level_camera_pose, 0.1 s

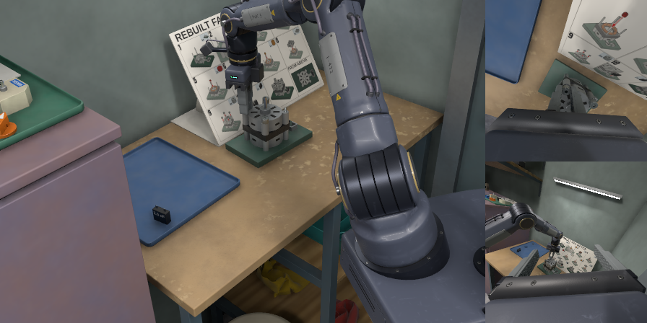R 431 368 1162, -95 7 32, 27 -39 88, 110. L -29 743 1283, 1 100 -1, 37 0 93, 16. Base. Camera 857, -3 58 82, 100 5 0
R608592541405507532527461588110 L493686571501600499537500593016 B500500500

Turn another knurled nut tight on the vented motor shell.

L492686571500600500577500564010
